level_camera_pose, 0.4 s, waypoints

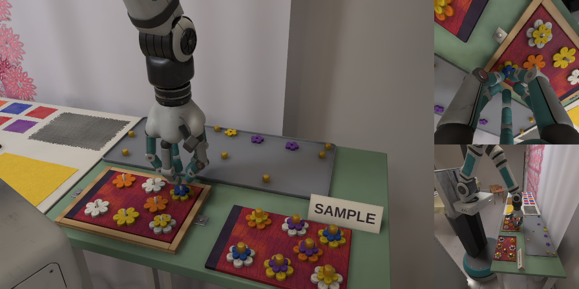R -80 432 598, 0 100 0, -82 0 57, 23, tips 0 -19 147, 19 -6 146, 12 16 147, -11 16 146, -18 -6 146. Base. Camera 491, -2 53 85, 100 3 0
R480608399500600500418500557023t500500500i500500500m500500500r500500500l500500500 B500500500

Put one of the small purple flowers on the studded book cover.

R482606438500600500441500581032t500496500i504499500m503504500r497504500l496499500
